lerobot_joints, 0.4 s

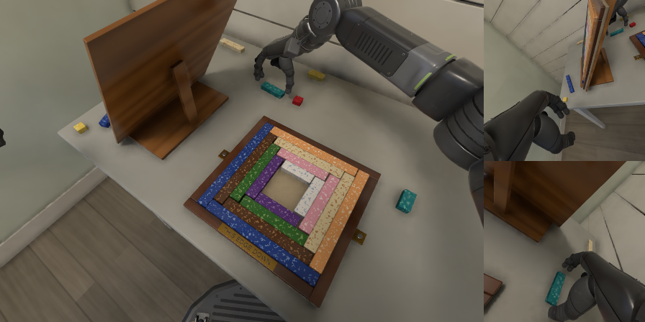R joints 94 15 -79 56 90 -58 -17, 675 -14 834, 1 -1 -100, 58 82 0, 79, tips 15 0 124, 24 94 126, 6 93 125, -10 40 66, -22 39 59. L joints 117 111 -71 135 95 -85 25, 305 412 974, 0 0 -100, -100 0 0, 34, tips 15 -23 124, 24 -71 125, 6 -72 125, -10 -40 66, -22 -39 60. Torso joints 173. Base. Head 6 47. Camera 158 10 1240, 54 7 -84, 10 -99 -2
{"right_j1.pos": 94.0, "right_j2.pos": 14.8, "right_j3.pos": -79.2, "right_j4.pos": 55.8, "right_j5.pos": 89.9, "right_j6.pos": -58.3, "right_j7.pos": -17.5, "right_grip.pos": 82, "right_thumb_x.pos": 15.1, "right_thumb_y.pos": -0.4, "right_thumb_z.pos": 124.3, "right_index_x.pos": 24.1, "right_index_y.pos": 94.2, "right_index_z.pos": 125.6, "right_middle_x.pos": 6.2, "right_middle_y.pos": 93.5, "right_middle_z.pos": 125.4, "right_ring_x.pos": -9.7, "right_ring_y.pos": 40.2, "right_ring_z.pos": 65.9, "right_little_x.pos": -21.7, "right_little_y.pos": 39.2, "right_little_z.pos": 59.4, "left_j1.pos": 117.2, "left_j2.pos": 111.5, "left_j3.pos": -70.7, "left_j4.pos": 135.5, "left_j5.pos": 95.4, "left_j6.pos": -85.3, "left_j7.pos": 24.9, "left_grip.pos": 35, "left_thumb_x.pos": 15.3, "left_thumb_y.pos": -22.6, "left_thumb_z.pos": 124.1, "left_index_x.pos": 23.8, "left_index_y.pos": -71.1, "left_index_z.pos": 125.3, "left_middle_x.pos": 6.1, "left_middle_y.pos": -71.7, "left_middle_z.pos": 125.0, "left_ring_x.pos": -9.9, "left_ring_y.pos": -40.2, "left_ring_z.pos": 66.1, "left_little_x.pos": -21.5, "left_little_y.pos": -38.7, "left_little_z.pos": 59.8, "t1.pos": 173.2, "forward.pos": 0.0, "left.pos": 0.0, "turn_left.pos": 0.0, "pan.pos": 6.1, "tilt.pos": 47.1}

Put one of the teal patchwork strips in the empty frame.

{"right_j1.pos": 93.4, "right_j2.pos": 15.0, "right_j3.pos": -81.6, "right_j4.pos": 55.7, "right_j5.pos": 91.0, "right_j6.pos": -55.9, "right_j7.pos": -17.9, "right_grip.pos": 82, "right_thumb_x.pos": 15.2, "right_thumb_y.pos": -0.3, "right_thumb_z.pos": 124.3, "right_index_x.pos": 24.0, "right_index_y.pos": 93.3, "right_index_z.pos": 125.5, "right_middle_x.pos": 6.2, "right_middle_y.pos": 93.7, "right_middle_z.pos": 125.5, "right_ring_x.pos": -9.8, "right_ring_y.pos": 40.2, "right_ring_z.pos": 66.0, "right_little_x.pos": -21.5, "right_little_y.pos": 39.2, "right_little_z.pos": 59.5, "left_j1.pos": 117.2, "left_j2.pos": 111.5, "left_j3.pos": -70.6, "left_j4.pos": 135.5, "left_j5.pos": 95.5, "left_j6.pos": -85.3, "left_j7.pos": 24.9, "left_grip.pos": 36, "left_thumb_x.pos": 15.5, "left_thumb_y.pos": -22.1, "left_thumb_z.pos": 124.2, "left_index_x.pos": 23.8, "left_index_y.pos": -71.1, "left_index_z.pos": 125.3, "left_middle_x.pos": 6.0, "left_middle_y.pos": -71.8, "left_middle_z.pos": 125.0, "left_ring_x.pos": -10.0, "left_ring_y.pos": -40.2, "left_ring_z.pos": 66.1, "left_little_x.pos": -21.3, "left_little_y.pos": -38.7, "left_little_z.pos": 59.9, "t1.pos": 172.8, "forward.pos": 0.0, "left.pos": 0.1, "turn_left.pos": 0.0, "pan.pos": 6.1, "tilt.pos": 47.1}
